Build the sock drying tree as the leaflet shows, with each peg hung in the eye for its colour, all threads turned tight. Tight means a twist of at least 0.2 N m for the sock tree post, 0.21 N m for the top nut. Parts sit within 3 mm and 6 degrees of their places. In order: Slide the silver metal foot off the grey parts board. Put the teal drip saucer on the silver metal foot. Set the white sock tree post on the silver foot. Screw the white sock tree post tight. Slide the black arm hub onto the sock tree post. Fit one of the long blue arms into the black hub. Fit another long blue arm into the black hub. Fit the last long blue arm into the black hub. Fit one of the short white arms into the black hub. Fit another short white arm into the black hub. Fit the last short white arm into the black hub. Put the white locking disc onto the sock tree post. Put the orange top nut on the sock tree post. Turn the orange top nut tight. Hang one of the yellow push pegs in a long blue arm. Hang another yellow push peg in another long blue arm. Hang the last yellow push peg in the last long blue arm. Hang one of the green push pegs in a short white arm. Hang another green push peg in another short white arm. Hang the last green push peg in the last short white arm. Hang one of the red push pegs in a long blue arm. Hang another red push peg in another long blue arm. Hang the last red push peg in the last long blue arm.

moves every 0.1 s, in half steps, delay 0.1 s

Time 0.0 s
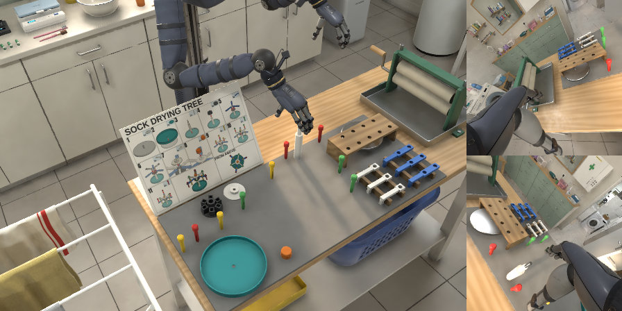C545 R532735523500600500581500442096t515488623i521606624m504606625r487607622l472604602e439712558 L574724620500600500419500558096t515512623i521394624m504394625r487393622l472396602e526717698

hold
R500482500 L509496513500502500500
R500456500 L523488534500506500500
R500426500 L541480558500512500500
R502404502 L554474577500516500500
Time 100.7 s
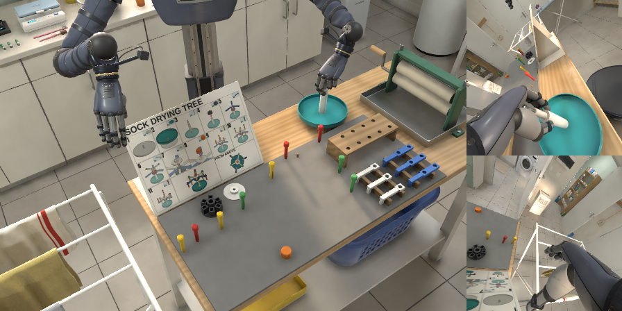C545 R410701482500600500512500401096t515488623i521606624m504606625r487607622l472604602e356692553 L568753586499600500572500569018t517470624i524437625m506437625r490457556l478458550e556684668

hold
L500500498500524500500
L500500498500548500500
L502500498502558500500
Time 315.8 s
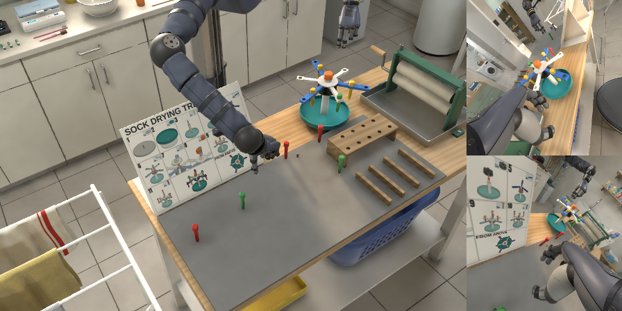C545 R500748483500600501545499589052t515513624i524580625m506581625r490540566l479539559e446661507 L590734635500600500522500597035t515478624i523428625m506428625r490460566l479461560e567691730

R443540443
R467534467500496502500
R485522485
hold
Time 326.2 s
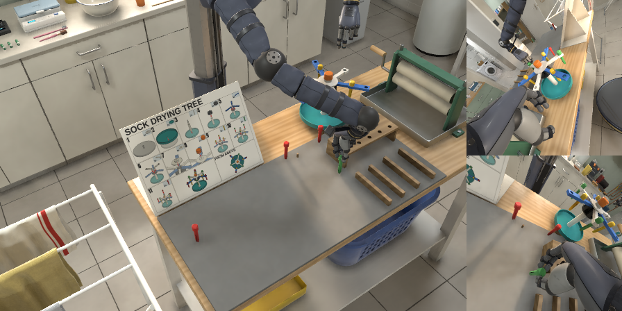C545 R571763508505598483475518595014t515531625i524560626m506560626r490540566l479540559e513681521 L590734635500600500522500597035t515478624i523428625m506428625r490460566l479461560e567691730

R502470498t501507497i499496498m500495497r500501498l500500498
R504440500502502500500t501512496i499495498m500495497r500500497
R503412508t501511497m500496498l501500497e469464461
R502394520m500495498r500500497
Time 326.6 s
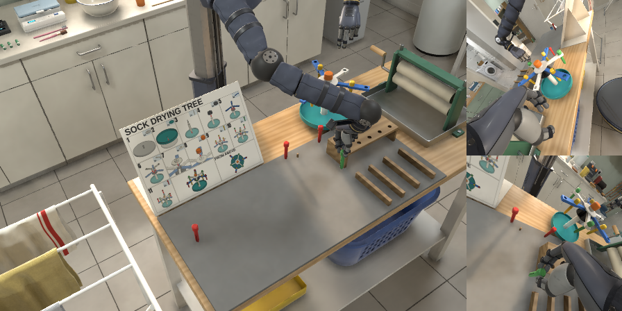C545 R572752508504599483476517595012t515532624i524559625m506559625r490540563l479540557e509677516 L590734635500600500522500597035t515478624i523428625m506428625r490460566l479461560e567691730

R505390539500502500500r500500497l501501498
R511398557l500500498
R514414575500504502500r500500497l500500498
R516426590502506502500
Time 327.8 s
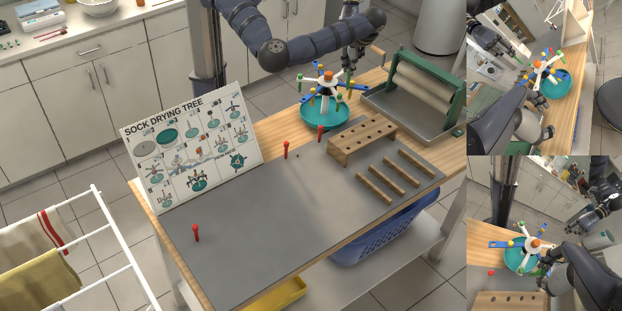C545 R582715567502598483484518597012t515532624i524559625m507559625r490542556l478542551e519672519 L590734635500600500522500597035t515478624i523428625m506428625r490460566l479461560e567691730

R520506616502504500500
R518510614502504500500
R517512606500504498500
R516512594500504498500
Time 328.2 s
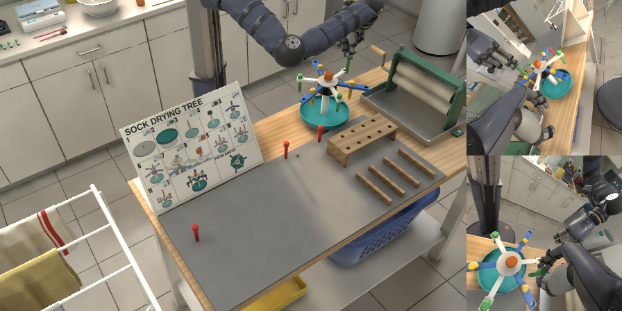C545 R587717591502598483487517598012t515532624i524559625m507559625r490543556l478542551e530675531 L590734635500600500522500597035t515478624i523428625m506428625r490460566l479461560e568691730

R511518563
R505522533
R501516510
hold
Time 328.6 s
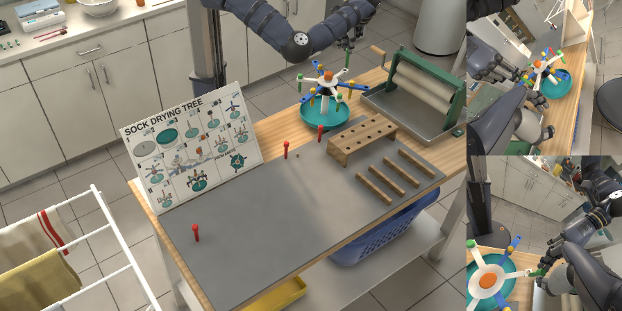C545 R588721601502598483488517598012t515532624i524559625m507559625r490543556l478542551e533678537 L590734635500600500522500597035t515478624i523428625m506428625r490460566l479461560e568691730

hold
hold
R498500502506500501500
R496502502512500501500
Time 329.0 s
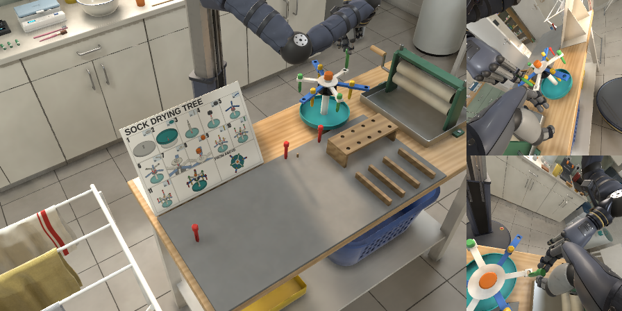C545 R588721601502599484488516598012t515532624i524559625m507559625r490543556l478542551e532678537 L590734635500600500522500597035t515478624i523428625m506428625r490460566l479461560e567691730

R496508500510500501500
R498512498
R498514500
R500514502e500498500
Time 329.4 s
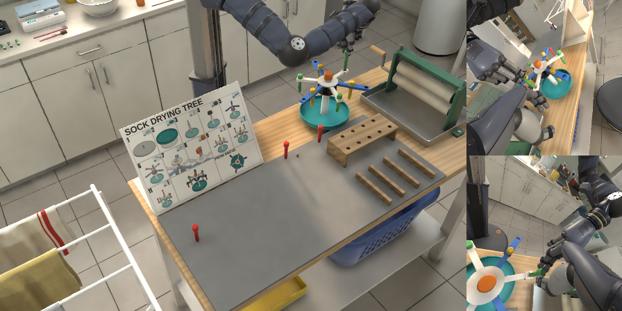C545 R588723601502599489488511599012t515532624i524559625m507559625r490543556l478542551e531680536 L590734635500600500522500597035t515478624i523428625m506428625r490460566l479461560e567691730

R500512502
R500510500
hold
hold
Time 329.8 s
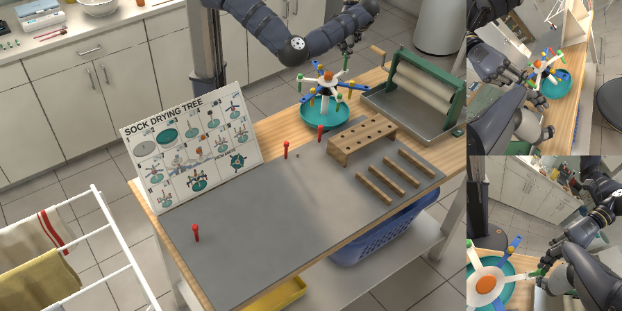C545 R588725601502599489488511599012t515532624i524559625m507559625r490543556l478542551e531680536 L590734635500600500522500597035t515478624i523428625m506428625r490460566l479461560e567691730

hold
hold
R502518500500500502500
R502538500
R500552500
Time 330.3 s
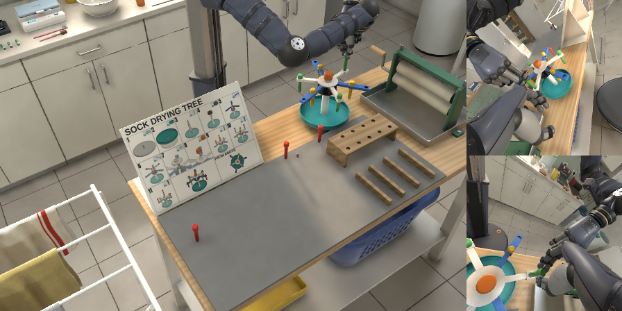C545 R588728601501599489488511599012t515532624i524559625m507559625r490543556l478542551e530682537 L590734635500600500522500597035t515478624i523428625m506428625r490460566l479461560e567691730

R500554500
R500544500
R500528500
R500514500
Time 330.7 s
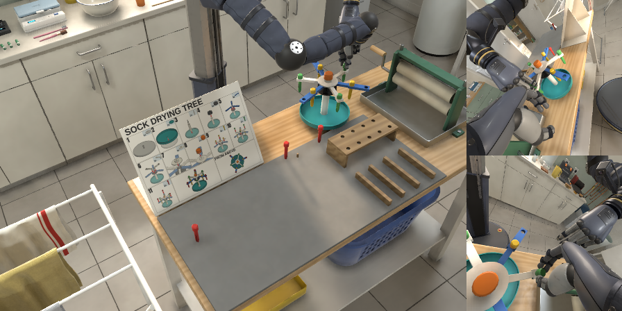C545 R588738601500599489488511599012t515532624i524559625m507559625r490543556l478542551e529685539 L590734635500600500522500597035t515478624i523428625m506428625r490460566l479461560e567691730

R498504500
hold
hold
R500500500
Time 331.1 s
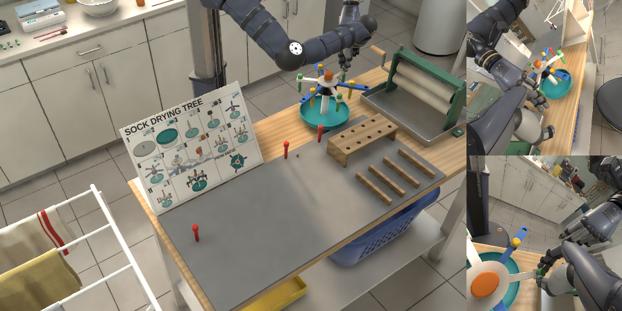C545 R588739601501599489488511599012t515532624i524559625m507559625r490543556l478542551e529686539 L590734635500600500522500597035t515478624i523428625m506428625r490460566l479461560e567691730

Re493518509
Re486536523
Re483542531
Re483540535
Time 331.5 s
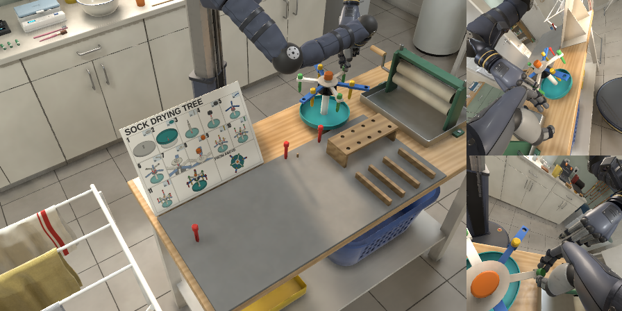C545 R588739601501599489488511599012t515532624i524559625m507559625r490543556l478542551e527692543 L590734635500600500522500597035t515478624i523428625m506428625r490460566l479461560e567691730

Re485540537
Re487532533
hold
hold
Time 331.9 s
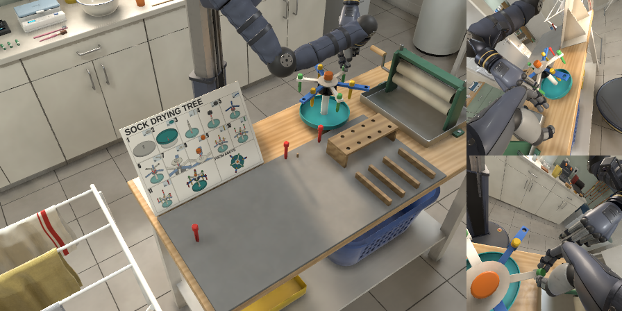C545 R588739601501599489488511599012t515532624i524559625m507559625r490543556l478542551e524698549 L590734635500600500522500597035t515478624i523428625m506428625r490460566l479461560e567691730

hold
Rt501505499i500497499m499497499
R500498500t500501500i500499500m500499500
Rt500499500i500501500m500501500
R498498500t500498500i500503500m501503500
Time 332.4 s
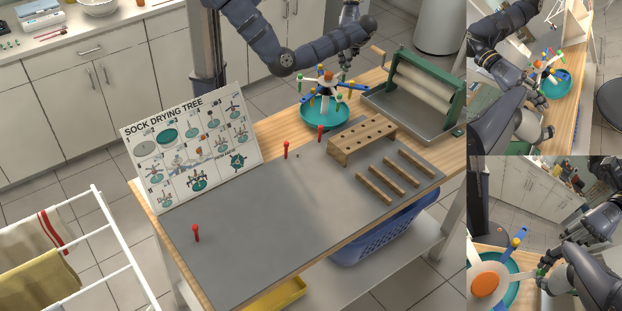C545 R588739601501599489488511599014t515531624i524560626m507560625r490543556l478542551e524698549 L590734635500600500522500597035t515478624i523428625m506428625r490460566l479461560e567691730

Rt500497500i500504500m500504500
R498494500t500494500i500508500m500508500r500499501l500499501
R498468498502502500500t500486500i500515500m500515500r500499502
R493442491502504500500t500485500i500516500m500516500r500498506l501498505
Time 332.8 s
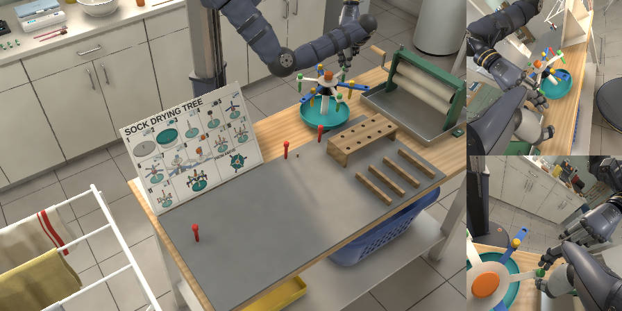C545 R587736601500599489488511599029t515524624i524569625m507569625r490542557l478541552e524697549 L590734635500600500522500597035t515478624i523428625m506428625r490460566l479461560e567691730

R476438470500514500500t500489500r500499504l501499504e483488458
R459448444500524500500r501497504l501498504
R447470415504536500500r500499505l501498503
R443488393508544501500l501499503
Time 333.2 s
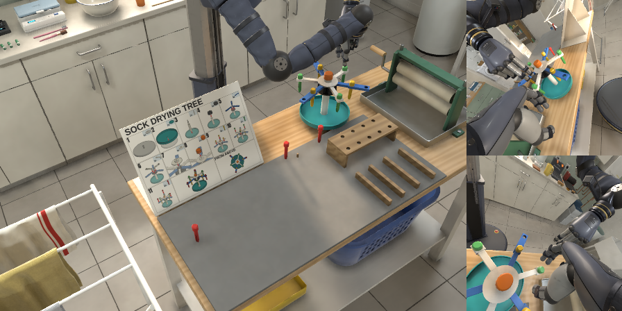C545 R580725590499600490505510599051t515514624i524580625m507580625r490539562l479538557e515697537 L590734635500600500522500597035t515478624i523428625m506428625r490460566l479461560e567691730

R448496381508548501500
R454496378508550499500
R458494378508548497500r500500501l500501501
R460494378508548497500
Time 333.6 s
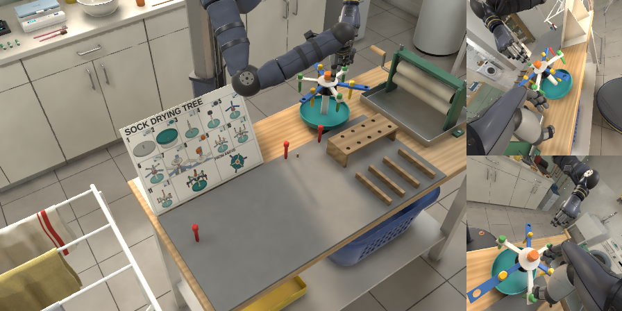C545 R569724564499600498540503591051t515513624i524580625m507580625r490540565l479539559e490696523 L590734635500600500522500597035t515478624i523428625m506428625r490460566l479461560e567691730

R462494378508548497500
R460496376508548495500
R456496378506548495500
R452498379504548494500e401466485
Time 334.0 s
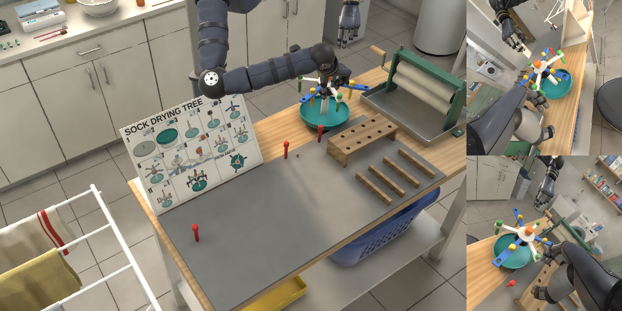C545 R561723538503600504570495571051t515513624i524580625m507580625r490540566l479539559e467689516 L590734635500600500522500597035t515478624i523428625m506428625r490460566l479461560e567691730

R446500383504548494500
R439504386503546494500
R433508392502544496500
R428512398500542498500e420474517
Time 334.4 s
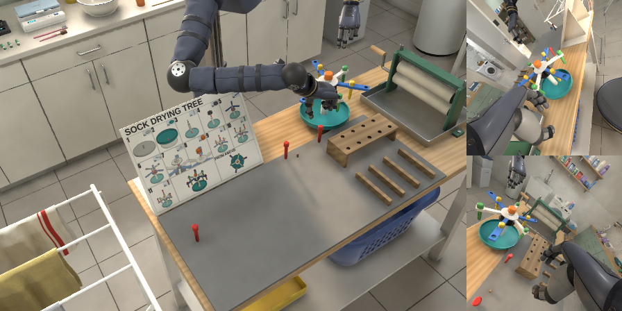C545 R548724514509600505590490543051t515513624i524580625m507580625r490540566l479539559e447681515 L590734635500600500522500597035t515478624i523428625m506428625r490460566l479461560e567691730

R420518403500540500500
R413524410500540500500
R409526418498538502500
R402530423498534504500
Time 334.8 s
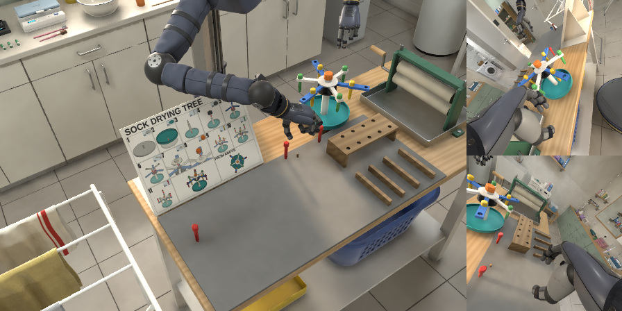C545 R530728494510599502598489514051t515513624i524580625m507580625r490540566l479539559e432680523 L590734635500600500522500597035t515478624i523428625m506428625r490460566l479461560e567691730

R398534429500532504500
R395538435499530506500
R395540439499528508500
R395540441499528508500
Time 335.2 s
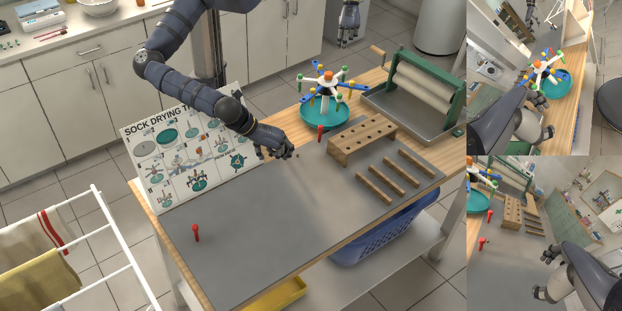C545 R508735479508600500599492492051t515513624i524580625m507580625r490540566l479539559e423682533 L590734635500600500522500597035t515478624i523428625m506428625r490460566l479461560e567691730

R392540445501526506500
R392540447501526506500
R392540445501528508500e487498515
R393538443501528508500e492496505
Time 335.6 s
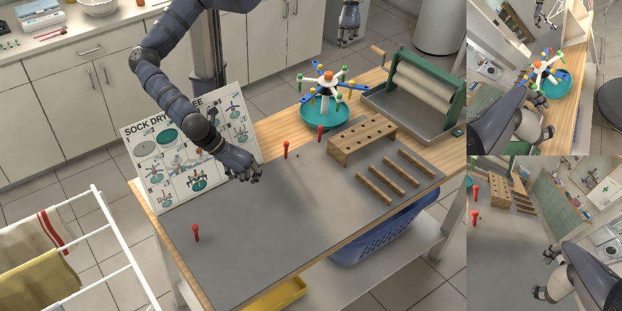C545 R484743467503600500596497472051t515513624i524580625m507580625r490540566l479539559e420683538 L590734635500600500522500597035t515478624i523428625m506428625r490460566l479461560e567691730

R395538439501528506500e502500498
R399536435500528504500e511504489
R408534428500530504500
R420534425500530502500
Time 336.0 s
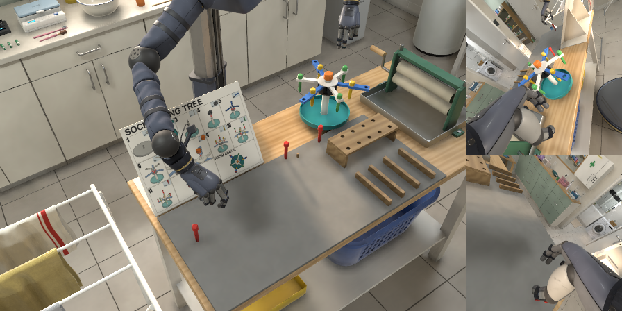C545 R462751453500600501588500452051t515513624i524580625m507580625r490540566l479539559e422684536 L590734635500600500522500597035t515478624i523428625m506428625r490460566l479461560e567691730

R445530441500522502500
R467528463498514502500
R487516483
R496504496
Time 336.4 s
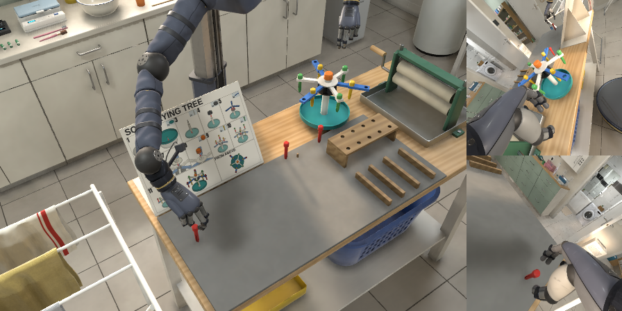C545 R453757444500600500581500442051t515513624i524580625m507580625r490540566l479539559e428685530 L590734635500600500522500597035t515478624i523428625m506428625r490460566l479461560e567691730

hold
R500500500500500500500
R502500500
hold
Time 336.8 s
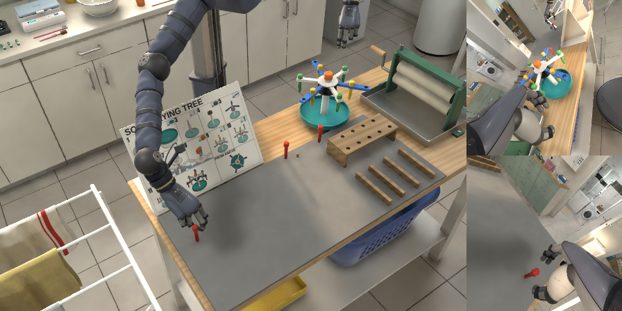C545 R453756444500600500581500442051t515513624i524580625m507580625r490540566l479539559e428685530 L590734635500600500522500597035t515478624i523428625m506428625r490460566l479461560e567691730

hold
R504514498t500509500i500491500m500491500
R508528497t500512500i500488500m500488500
R506532499t500512500i500488500m500488500
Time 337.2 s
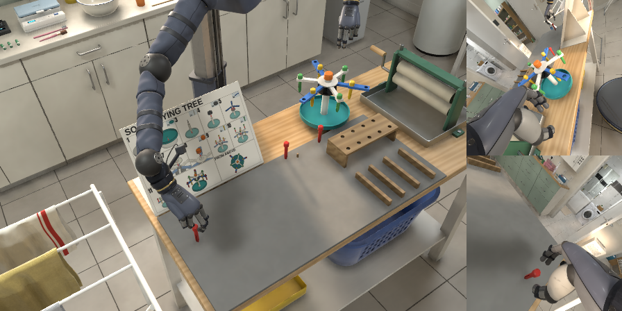C545 R454759443500600500581500442038t515520624i524573626m507573625r490540566l479539559e431686529 L590734635500600500522500597035t515478624i523428625m506428625r490460566l479461560e567691730

R502528498t500510500i500487500m500488500
R500518500t500509500i500489500m500489500
Rt500509500i499494500m500494500
Rt500503500i499496500m500496500
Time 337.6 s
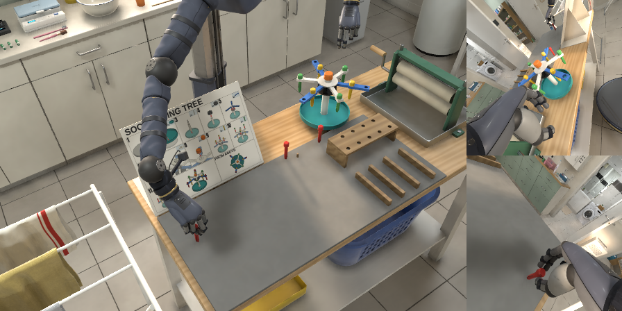C545 R455763443500600500581500442014t515531624i524560626m507560626r490540566l479539559e434688528 L590734635500600500522500597035t515478624i523428625m506428625r490460566l479461560e567691730

Rt500500499i499498499m499498499
R502498502t500503498i499495498m499496498r500500499l500500499
R513488509500496500500t501509497i499494498m499495498r500500497l500500497
R531478519500492500500t501511497l501500497
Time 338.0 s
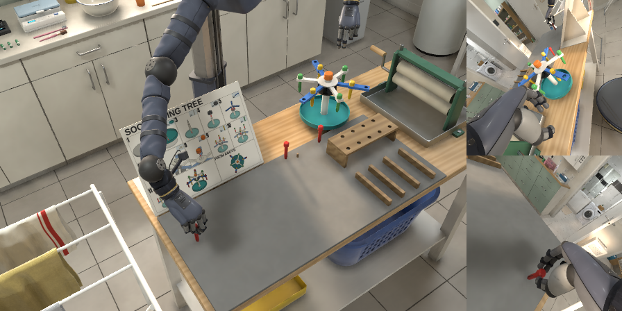C545 R456762444500600500582500443012t515531624i523558625m506558625r490540565l479539558e432688529 L590734635500600500522500597035t515478624i523428625m506428625r490460566l479461560e567691730

R559472535500484500500r500500497
R586472550500478500500i499494498m500496498r500500497l501501498e472496522
R601474559500474500500l500500498e477494516
R607476561500474500500r500500497l500500498
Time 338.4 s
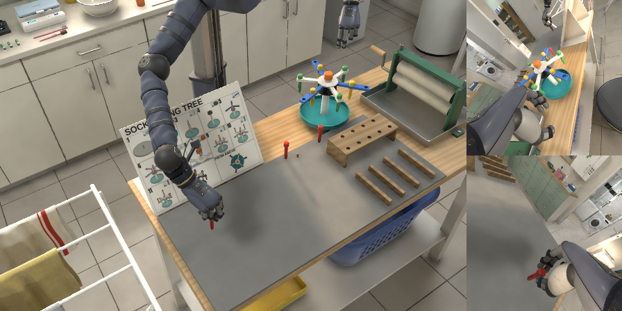C545 R472756453499600500590500456011t515532624i523558625m506558625r490540561l479540555e426687534 L590734635500600500522500597035t515478624i523428625m506428625r490460566l479461560e567691730

R607474559500474500500r500501497l500500498
R607474559502472498500
R607474559502472498500t500510497r500501497l500501498
R605472559500472500500
